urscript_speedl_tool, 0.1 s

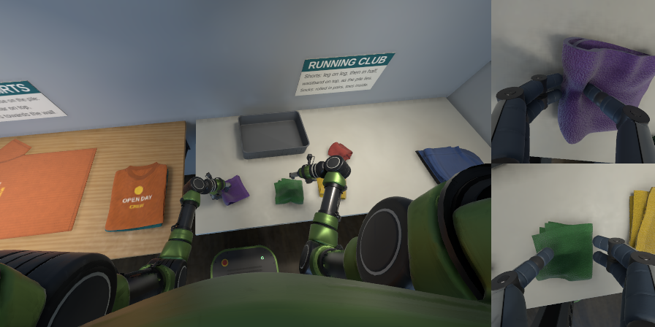R 268 848 390, -3 97 24, 100 4 -5, 51, tips 0 -35 146, 12 34 147, -12 34 147. L -122 953 352, 14 99 9, 85 -17 50, 27, tips 0 22 144, 12 -22 146, -12 -22 146. Base. Camera 1775, 0 87 48, 100 0 0

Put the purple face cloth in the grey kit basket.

speedl(in_tool([0.000, 0.000, 0.000, 0.00, 0.00, 0.00]), a=5) # right
rq_move(152) # right
set_thumb([0.000, 0.000, 0.000]) # right
set_index([0.000, 0.000, 0.000]) # right
set_middle([0.000, 0.000, 0.000]) # right
speedl(in_tool([-0.002, 0.009, -0.004, -0.14, 0.00, 0.00]), a=5) # left
rq_move(255) # left
set_thumb([0.000, -0.085, -0.056]) # left
set_index([0.000, 0.074, -0.035]) # left
set_middle([0.000, 0.075, -0.035]) # left
set_base([0.000, 0.000, 0.00])
